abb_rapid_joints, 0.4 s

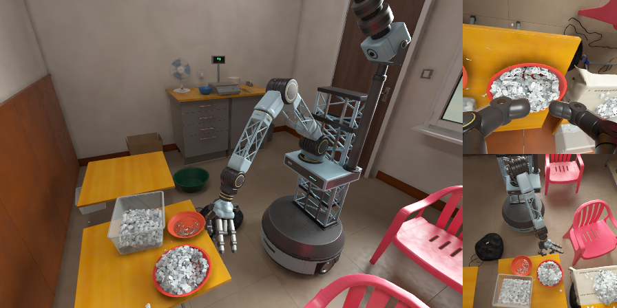R joints -8 40 9 100 -5 11 -76, 839 229 154, 44 19 -88, -11 98 16, 24, tips 0 -25 158, 30 125 157, 0 22 160, -30 123 159. Torso joints 281. Camera 1100 892 923, -41 -79 -45, -89 45 3
MoveAbsJ [-8.3,40.5,9.0,100.4,-5.4,11.3,-75.5], vmax, fine, tool0;
g_MoveTo 23.9;
Set_thumb [0.0,-24.9,157.9];
Set_index [30.3,124.5,156.7];
Set_middle [0.0,22.2,160.4];
Set_ring [-30.3,122.8,158.7];
Set_torso [281.4];

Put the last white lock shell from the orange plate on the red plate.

MoveAbsJ [-7.8,39.3,9.3,101.1,-3.1,12.8,-78.1], vmax, fine, tool0;
g_MoveTo 24.3;
Set_thumb [0.0,-24.8,158.0];
Set_index [30.3,123.9,157.6];
Set_middle [0.0,22.4,160.4];
Set_ring [-30.3,125.0,156.5];
